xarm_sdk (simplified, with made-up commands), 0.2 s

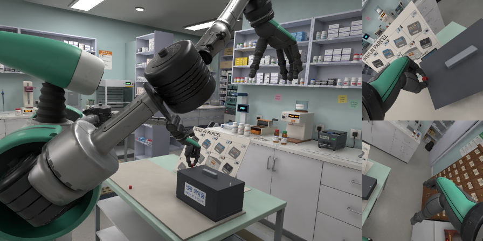R 568 -135 556, 0 0 -100, 100 0 0, 96, tips 15 -12 123, 21 106 124, 4 106 125, -13 107 122, -28 104 102. L 570 324 159, 0 0 -100, -96 -26 0, 3, tips 15 -34 124, 16 -59 126, 7 -44 68, -10 -40 61, -21 -39 55. Base. Camera 96 -665 523, 38 91 -15, 93 -38 4
right.set_servo_cartesian([568.4, -135.0, 556.1, -179.7, 0.0, 90.1])
right.set_gripper_position(850)
right.move_thumb(15.0, -12.0, 123.1)
right.move_index(21.1, 105.6, 124.2)
right.move_middle(4.0, 106.3, 125.3)
right.move_ring(-12.5, 106.7, 121.6)
right.move_little(-28.1, 104.4, 102.2)
left.set_servo_cartesian([570.4, 324.1, 159.1, -180.0, -0.2, -74.7])
left.set_gripper_position(26)
left.move_thumb(14.9, -33.6, 124.2)
left.move_index(15.6, -59.2, 125.8)
left.move_middle(6.6, -43.8, 68.4)
left.move_ring(-9.9, -40.0, 60.6)
left.move_little(-21.3, -38.9, 54.9)
base.move(0.0, 0.0, 0.0)

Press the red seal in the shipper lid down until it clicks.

right.set_servo_cartesian([568.3, -135.0, 556.0, -179.7, 0.0, 90.1])
left.set_servo_cartesian([570.3, 324.1, 159.1, -179.8, -0.2, -74.7])
left.set_gripper_position(2)
left.move_thumb(15.0, -40.0, 123.0)
left.move_index(16.6, -52.3, 123.7)
left.move_middle(6.6, -43.8, 66.1)
left.move_ring(-10.0, -40.6, 59.7)
left.move_little(-21.3, -39.9, 54.2)
